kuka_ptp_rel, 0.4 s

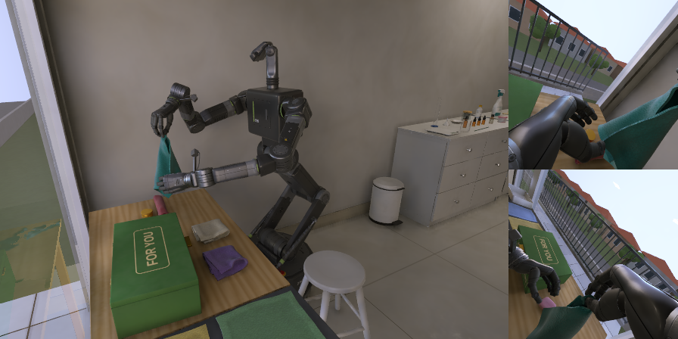R joints 72 13 -42 90 39 -85 25, 597 -13 1105, 21 11 -97, 88 41 24, 0, tips 17 42 123, 24 56 126, 4 54 125, -13 49 122, -27 52 109. L joints 61 34 -68 63 139 -33 -3, 622 77 931, -13 -93 -35, -99 14 0, 40, tips 15 -19 125, 21 -74 126, 4 -74 126, -13 -75 121, -28 -77 110. Torso joints 298. Base. Camera 1001 1274 1419, -53 -77 -35, -82 57 -1

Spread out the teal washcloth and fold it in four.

R: PTP_REL {A1 -0.01, A2 0.02, A3 0.01, A4 0.08, A5 0.00, A6 -0.04, A7 0.03}
L: PTP_REL {A1 -0.06, A2 -0.76, A3 -0.91, A4 1.76, A5 -1.48, A6 1.40, A7 1.02}
L: GRIP(39.7)
